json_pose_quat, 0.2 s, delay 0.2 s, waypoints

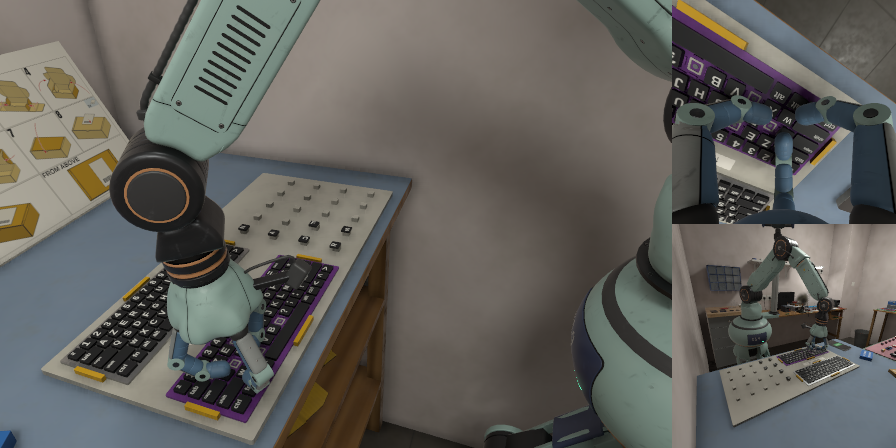R 419 199 13, -12 -8 -99, -3 100 -8, 24, tips 0 -21 132, 18 10 132, -16 9 129. Base. Camera 180 513 435, 31 -80 -52, -94 -35 -2
{"arm": {"position": [0.419, 0.199, 0.013], "rotation": [0.061, 0.013, -0.997, 0.038], "gripper": 0.024, "thumb": [0.000, -0.021, 0.132], "index": [0.018, 0.010, 0.132], "middle": [-0.016, 0.009, 0.129]}, "base": [0.000, 0.000, 0.000]}

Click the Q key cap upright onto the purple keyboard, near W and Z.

{"arm": {"position": [0.423, 0.190, 0.033], "rotation": [0.064, 0.013, -0.997, 0.039], "gripper": 0.027, "middle": [-0.020, 0.012, 0.136]}}
